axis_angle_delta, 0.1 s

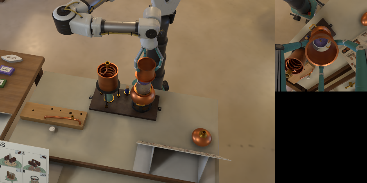R 307 -203 355, 0 0 -100, 99 -17 0, 84, tips 0 -46 199, 42 25 199, -42 25 199. Base. Camera 1180 -602 1365, -57 24 -79, 32 95 6

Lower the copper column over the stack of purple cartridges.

position: -0.2 -0.1 -0.8; rotation: -0.51 0.85 -0.14 0.1; gripper: 6.9; thumb: 0.0 2.4 -0.4; index: -3.3 -2.0 -0.8; middle: 3.3 -2.0 -0.8
base: 0.0 0.0 0.0
